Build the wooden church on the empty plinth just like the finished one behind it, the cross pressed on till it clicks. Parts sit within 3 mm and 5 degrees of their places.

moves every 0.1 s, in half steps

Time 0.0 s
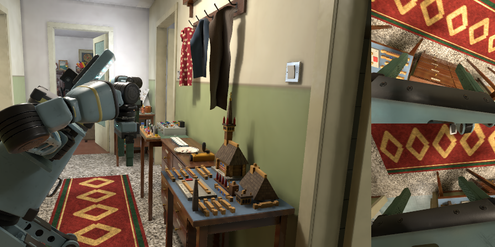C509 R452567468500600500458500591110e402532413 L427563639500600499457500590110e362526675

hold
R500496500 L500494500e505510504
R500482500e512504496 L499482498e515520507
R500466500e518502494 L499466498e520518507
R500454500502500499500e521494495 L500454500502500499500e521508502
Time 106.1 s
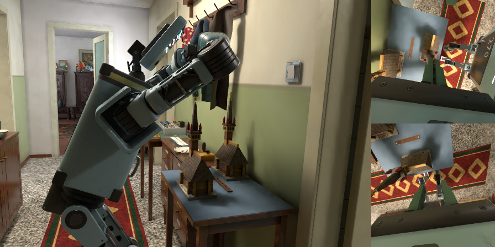C509 R521522534501600499530499404036e522485459 L511520573510594467404500471003e472498654

L500514500
L500512500
L500512500
hold
L500502500
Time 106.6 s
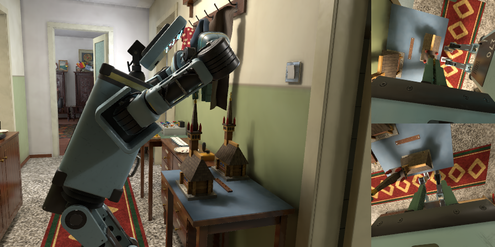C509 R521522534501600499530499405036e522485459 L510522573510594466404500471003e472499655

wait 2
L500510500
L500516500
L500522500
L501528502
L501528502
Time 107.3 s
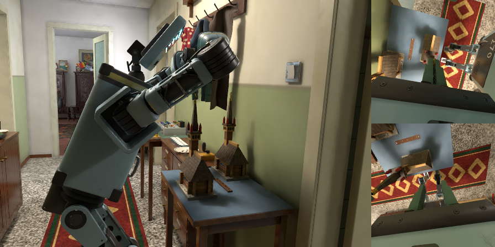C509 R521522534501600499530499405036e522485459 L510523573511593466404501471003e471500655

hold
hold
L503516500
L502508499
L502504499
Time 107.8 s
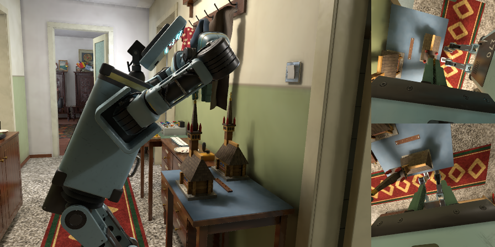C509 R521522534501600499530499404036e522485459 L510523573510594466404500471003e472500655

L502502499501500502517
hold
hold
hold
L500496500
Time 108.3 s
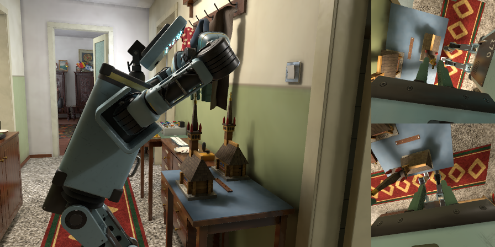C509 R521522534501600499530499404036e522485459 L510523573510594466404499471020e472500655

L500478500e495482494
L500458503
L502448513
L507448530
L514464567
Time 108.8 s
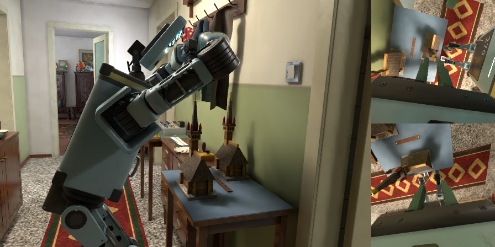C509 R521522534501600499530499405036e522485459 L511511578510594466404500471020e470495654

L517482599500500500540
L520496612
L520502609e464524539
L516508587
L510510557503500500500
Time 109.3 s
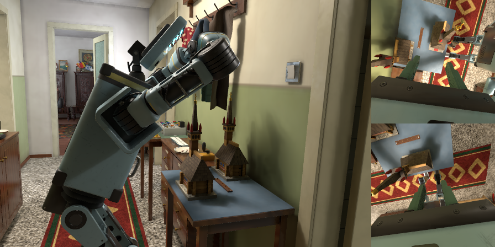C509 R521522534501600499530499404036e522485459 L516511604509594466404499471060e462501664

L504508526
L503504508
hold
hold
hold
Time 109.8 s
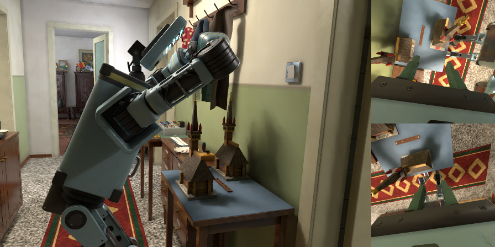C509 R521522534501600499530499404036e522485459 L516512606509594467404499471060e461502664

hold
hold
hold
hold
hold
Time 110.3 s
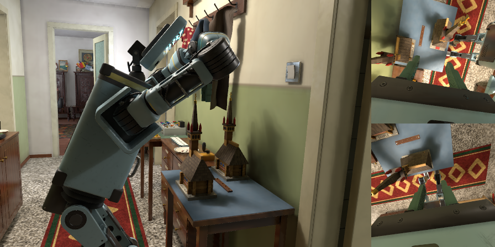C509 R521522534501600499530499405036e522485459 L516512606509594467404500471060e461502664

done
